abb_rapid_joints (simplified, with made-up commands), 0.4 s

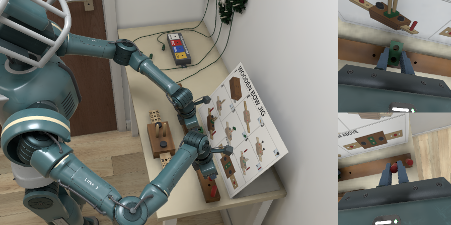R joints 65 45 -70 92 -122 77 45, 567 -244 108, 35 0 -94, 0 -100 0, 15. L joints 69 7 -85 64 -125 74 60, 580 4 41, 31 0 -95, -1 -100 0, 28. Torso joints 501. Base. Camera 245 -873 1185, 16 65 -75, 98 -21 3
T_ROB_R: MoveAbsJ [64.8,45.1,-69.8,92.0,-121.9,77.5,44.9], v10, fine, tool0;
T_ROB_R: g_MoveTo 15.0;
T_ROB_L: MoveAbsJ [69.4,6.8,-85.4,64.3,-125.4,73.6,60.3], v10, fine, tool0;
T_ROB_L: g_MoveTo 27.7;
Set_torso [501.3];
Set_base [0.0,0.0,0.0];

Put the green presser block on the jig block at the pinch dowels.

T_ROB_R: g_MoveTo 0.0;
T_ROB_L: MoveAbsJ [70.5,7.3,-84.9,65.8,-125.0,75.2,61.0], v40, fine, tool0;
T_ROB_L: g_MoveTo 0.0;
